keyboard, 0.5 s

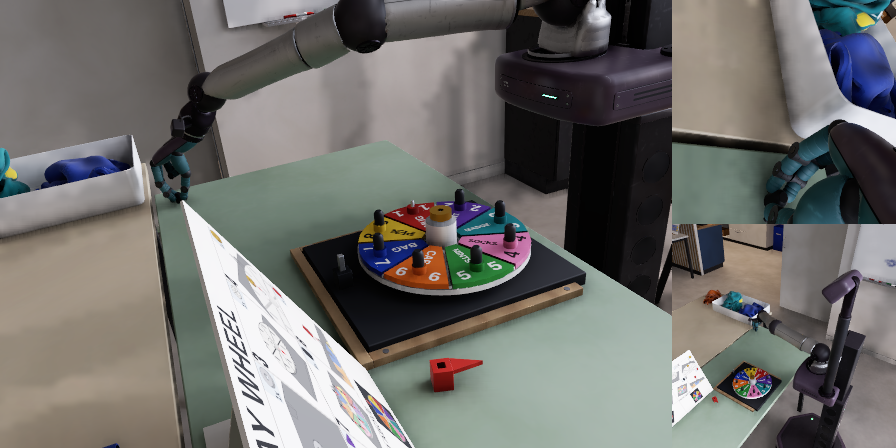R -393 428 1075, 0 100 0, -98 0 18, 7, tips 15 35 124, 24 57 125, 6 57 125, -10 42 56, -22 41 51. Base. Camera 448, -6 45 89, 99 12 0

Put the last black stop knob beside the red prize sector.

> d59 r62 s33 q8 x7 thumb 1 1 -1 index 0 -2 -1 middle 0 -1 0
